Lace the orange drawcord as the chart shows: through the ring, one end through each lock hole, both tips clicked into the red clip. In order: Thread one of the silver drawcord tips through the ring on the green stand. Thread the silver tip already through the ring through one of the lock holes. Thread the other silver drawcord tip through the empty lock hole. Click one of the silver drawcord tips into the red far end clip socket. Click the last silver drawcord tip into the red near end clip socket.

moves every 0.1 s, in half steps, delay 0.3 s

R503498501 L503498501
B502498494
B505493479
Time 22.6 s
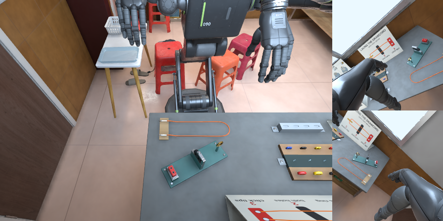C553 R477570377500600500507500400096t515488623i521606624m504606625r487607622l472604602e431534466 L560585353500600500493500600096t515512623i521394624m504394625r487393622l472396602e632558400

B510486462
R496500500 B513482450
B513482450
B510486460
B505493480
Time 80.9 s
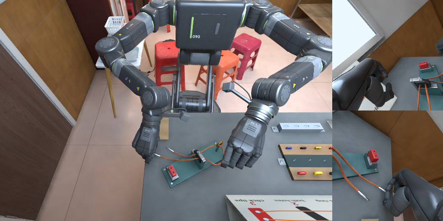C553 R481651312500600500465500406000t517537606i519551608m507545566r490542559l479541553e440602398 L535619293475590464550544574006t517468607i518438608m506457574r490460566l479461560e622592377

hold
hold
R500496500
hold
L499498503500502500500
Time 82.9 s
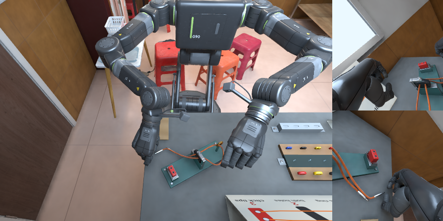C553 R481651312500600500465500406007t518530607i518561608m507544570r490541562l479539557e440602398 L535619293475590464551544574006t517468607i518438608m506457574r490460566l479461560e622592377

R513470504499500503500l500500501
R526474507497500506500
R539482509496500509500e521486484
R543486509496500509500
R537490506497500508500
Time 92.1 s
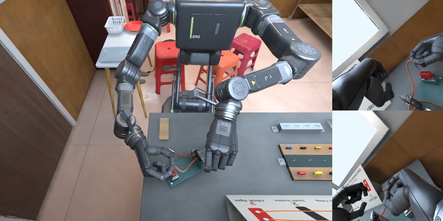C553 R501627292597509479479500402000t517538607i519551608m507544567r490542559l479541554e449633403 L523622291488588454529548583006t517468607i518438608m506457574r490460566l479461560e606596373

R501504497501500502500
R500502496
R499500498
R500502500
R500502500
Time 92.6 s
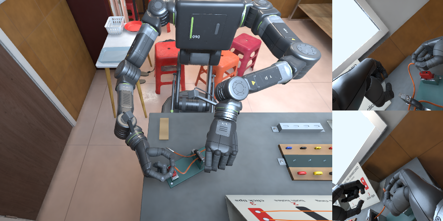C553 R501629291597511479479501402000t517538607i519551608m507544567r490542559l479541554e449633403 L523623291488588454529548583006t517468607i518438608m506457574r490460566l479461560e606596373

hold
hold
hold
hold
hold
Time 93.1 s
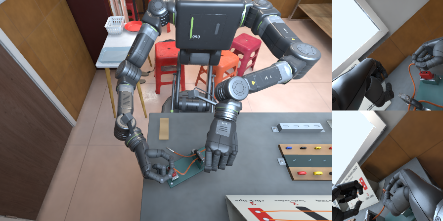C553 R501630291597511479479501402000t517538607i519551608m507544567r490542559l479541554e450633402 L523622291488588454529548583006t517468607i518438608m506457574r490460566l479461560e606596373

hold
R503496505
hold
hold
R501498502
hold
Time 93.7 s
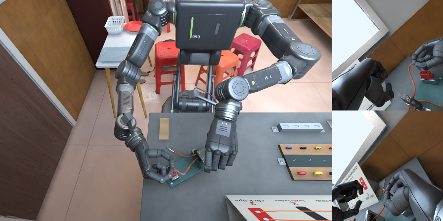C553 R501630291597511479479501402000t517538607i519551608m507544567r490542559l479541554e450633403 L523622291488588454529548583006t517468607i518438608m506457574r490460566l479461560e606596373

hold
R501490502
R501484502
R501480502
R502482504
R502486504
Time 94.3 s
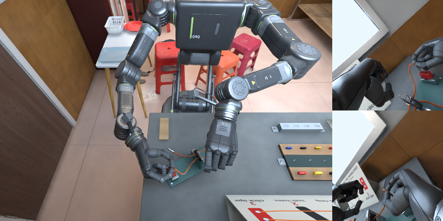C553 R501628291597511479479501402000t517538607i519551608m507544567r490542559l479541554e450632402 L523623291488588454529548583006t517468607i518438608m506457574r490460566l479461560e606596373

hold
hold
hold
R505500504499500498500
R505502506498500496500
R506506508498500496500
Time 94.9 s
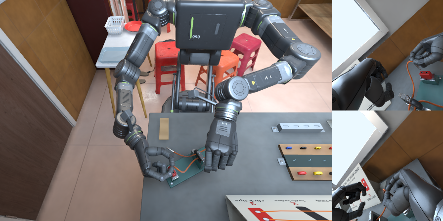C553 R501626291597511479479501402000t517538607i519551608m507544567r490542559l479541554e449631402 L523622291488588454529548583006t517468607i518438608m506457574r490460566l479461560e606596373

R503506505498500496500
R502506504
R500502500499500498500
R502498499
R503498501
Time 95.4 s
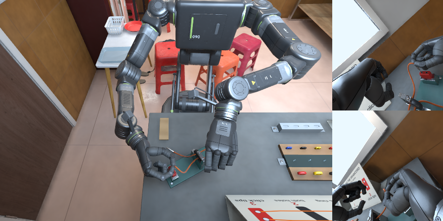C553 R501628292597508479479500402000t517538607i519551608m507544567r490542559l479541554e450634403 L523622291488588454529548583006t517468607i518438608m506457574r490460566l479461560e606596373

hold
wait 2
R501500502
R500500500
R500502500
R500502500
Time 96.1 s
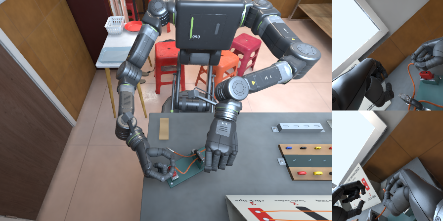C553 R501629291597508479479500402000t517538607i519551608m507544567r490542559l479541554e451634403 L523622291488588453529548583006t517468607i518438608m506457574r490460566l479461560e606596373

R500504500
hold
R501500502
hold
hold
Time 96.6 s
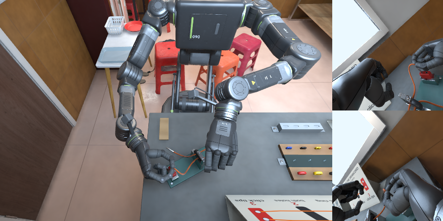C553 R501630291597508479479500402000t517538607i519551608m507544567r490542559l479541554e452634403 L523622291488588454529548583006t517468607i518438608m506457574r490460566l479461560e606596373

hold
R502502504500500504500e495494498
R502506504497500508500e493492499
R502508504497500511500
R502510504498500510500i501496497m500500499
R502508504499500507500t500505497i501495497r500500499l500500499
R502506504500500504500t500506497m500501498r500501498l500501498
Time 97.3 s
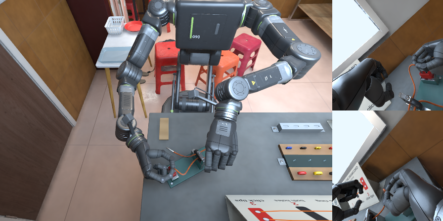C553 R501630291597510479479499402000t517538607i519551608m507544567r490542559l479541554e451634403 L523623291488588454529548583006t517468607i518438608m506457574r490460566l479461560e606596373

Rt500507496i501494496m500501498r500501497
Rm500501498l500501498
Rm500500498
hold
hold
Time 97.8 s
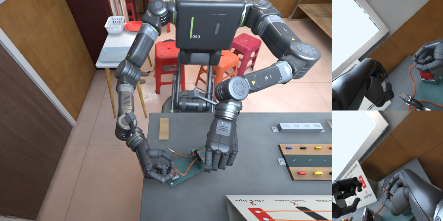C553 R501631291597514479479497402000t518538607i519551608m507545564r490543557l478542552e450633403 L523622291488588453529548583006t517468607i518438608m506457574r490460566l479461560e606596373

R501510502
R501514502r500501499
R501520502
R502522504
R502522504
hold
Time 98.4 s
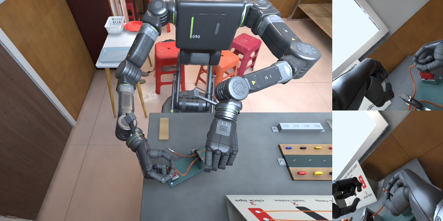C553 R501631291597514478479497402000t518538607i519551608m507545563r490543556l478542551e450633402 L523622291488588453529548583006t517468607i518438608m506457574r490460566l479461560e606596373

R501508502
R502504504
R502500504
R502498504
R502496504
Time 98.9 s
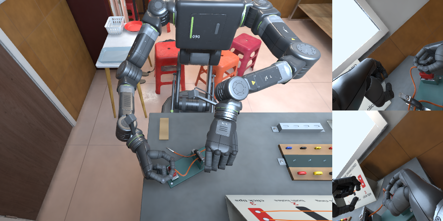C553 R501633291597514479479497402000t518538607i519551608m507545563r490543556l478542551e451634403 L523623291488588454529548583006t517468607i518438608m506457574r490460566l479461560e606597373

hold
hold
Rt500505497i501495497
Rt500504498i501497498m500500501r500499501l501499501
Rm500500502r500499502
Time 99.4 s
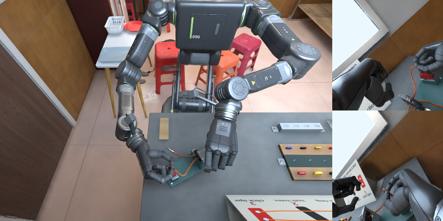C553 R501633291597515479479497402000t518538607i519551608m507545563r490543556l478542551e450633403 L523622291488588454529548583006t517468607i518438608m506457574r490460566l479461560e606596373

Rm499500503r500499503l501499502
hold
hold
Rm500499501l500500501
R504494503
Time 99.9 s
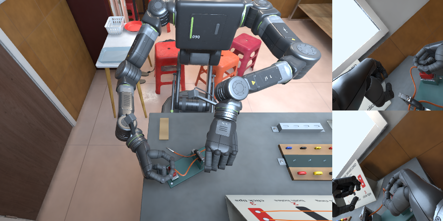C553 R501633291597514479479497402000t518538607i520552608m506545566r490542559l479541553e450633403 L523622291488588453529548583006t517468607i518438608m506457574r490460566l479461560e606596373

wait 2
Ri500496498
Ri500495498
Rt500505497m500501498r500500499l501500499
Rt500506497i501494497r500500498l500501498
Ri501494496m500501498r500501498
Rt501507496i502493496m500500498r500501498
Rm500500498l500500499
Rt501506497i501495497m500500499
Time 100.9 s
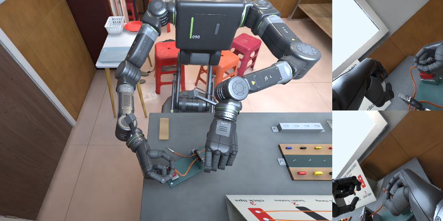C553 R501632291597514479479497402000t518538607i519551608m506544565r490542558l478541553e450633403 L523622291488588454529548583006t517468607i518438608m506457574r490460566l479461560e606596373

Rt499501498i496501498m500499504r500498503l501498502
Rt499496500i495508500m500500506r500498507l501497505
Rt500494500i497511500m500498508r500498508l501498505
R501498502t501493501i498511501m500499507r500499506
Rt500496500i499505500m500500502r500499503l500500502
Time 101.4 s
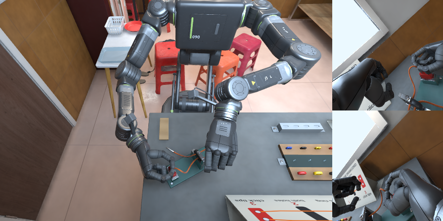C553 R501632291597514479479497402000t517538607i521551608m506544564r490543557l478541552e450633403 L523622291488588453529548583006t517468607i518438608m506457574r490460566l479461560e606596373

Rm500501503r500500502l500500502
hold
R493494504l500500502 L509494504500504500500
R480488508 L521492505501512502500
R468484512502502504500 L530488505503518501500
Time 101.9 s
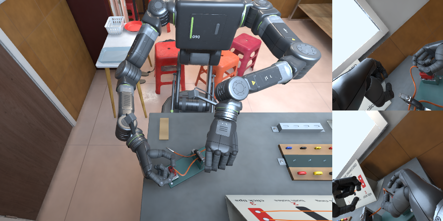C553 R501632291597514479479497402006t518532606i518563608m506543572r490540565l478539557e450633403 L523622291488588454529548583006t517468607i518438608m506457574r490460566l479461560e606596373

R466484518505504513500 L532488506503522501500e541486505
R475486522508504523500 L532488506504522500500
R488492524511506530500 L535490506504520500500
R501498524514508536500 L531490508505520502500
R505500522515510537500 L532490506505520502500
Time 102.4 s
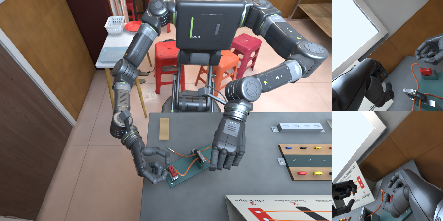C553 R496631293596518478478498403007t518531606i518563608m506544574r490540566l478539559e445631405 L527621292483588456537547580006t517468607i518438608m506457574r490460566l479461560e613595374

R507498521515510537500 L527490504503518501500
R508500523515508537500
R508500523515508537500e489444492
R505502522515510537500
R505500522515510537500
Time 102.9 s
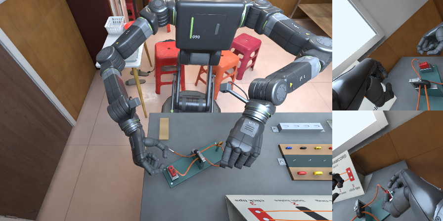C553 R495631298585546475471501404007t518531606i518563608m506544574r490540566l478539559e433617407 L535619293476590463550544575006t517468607i518438608m506457574r490460566l479461560e622592377

R507500521515510537500
R509500522515508537500
R509502522515508537500
R508502520515510537500
R508502520515510537500
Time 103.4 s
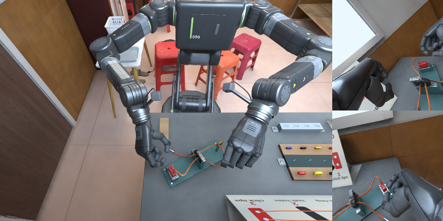C553 R495633303564573477463503407007t518531606i518563608m506544574r490540566l478539559e432606405 L535619293475590463551544574006t517468607i518438608m506457574r490460566l479461560e622592377

R508502520515508537500e535464472
R508502520514508536500e537464472
R508502520514508536500
R508506520515510537500
R510504519515510537500
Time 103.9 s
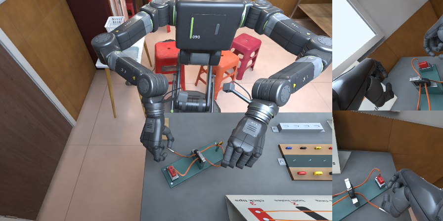C553 R496635308536592483455501411007t518531606i518563608m506544574r490540566l478539559e438598399 L535619293475590463551544574006t517468607i518438608m506457574r490460566l479461560e622592377

R511506521515510537500
R514514522513508534500
R521524523511506526500
R527534522506504515500
R528536519
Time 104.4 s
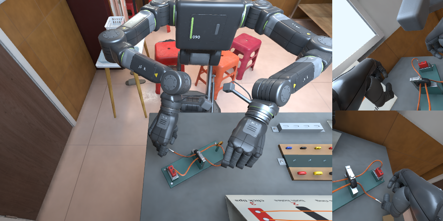C553 R496637313503600494448497415007t517531606i518563608m506544574r490540566l478539559e451591392 L535619293475590463551544574006t517468607i518438608m506457574r490460566l479461560e622592377

R521528514501500502500
R511512508
hold
R501498502
hold
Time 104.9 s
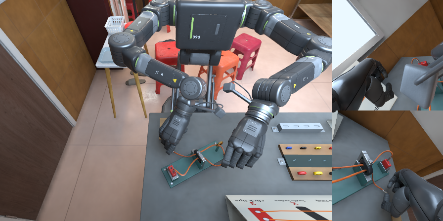C553 R502645317493600498446495416007t518531606i518563608m506544574r490540566l478539559e456594389 L535619293475590463551544574006t517468607i518438608m506457574r490460566l479461560e622592377

hold
hold
R498498501
R496498502 L497498504
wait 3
R496508493
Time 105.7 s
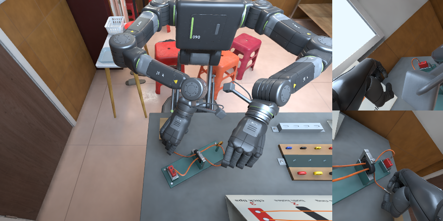C553 R502645317493600498446495416007t518531606i518562608m506544574r490540566l478539559e456594389 L535619293475590463551544574006t517468607i518438608m506457574r490460566l479461560e622592377

R493518483e512506496
R492526481e513508495
R494524485
R496522493
R499516498
hold
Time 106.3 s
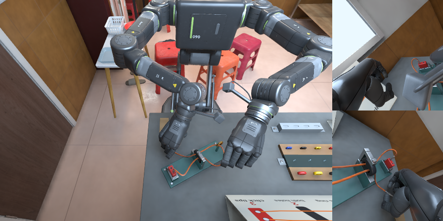C553 R501649314493600499446495416007t517531606i518562608m506544574r490540566l478539559e458595389 L535619293475590463551544574006t517468607i518438608m506457574r490460566l479461560e622592377

hold
R499500503
Rt500500501
hold
Rt500504500i500495500
hold
Rt500504500
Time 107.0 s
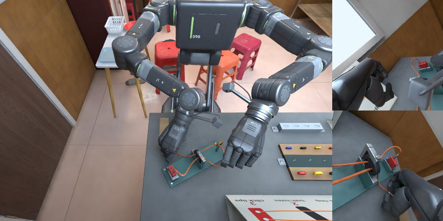C553 R500652314493600498446495416006t517532606i518562608m506544574r490540566l478539559e458597389 L535619293475590463551544574006t517468607i518438608m506457574r490460566l479461560e622592377

Ri500495500
hold
Rt500501501i500496501
Rt500502500i500496500
hold
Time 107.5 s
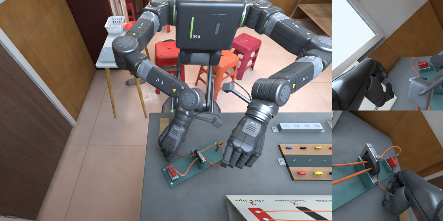C553 R500652314493600498446495416000t517536606i519556607m506544574r490540566l478539559e458597389 L535619293475590463551544574006t517468607i518438608m506457574r490460566l479461560e622592377

Rt500503500i500496499
Rt500504500i500496499
hold
Rt500505500i501496499
Rt500502499i500498499
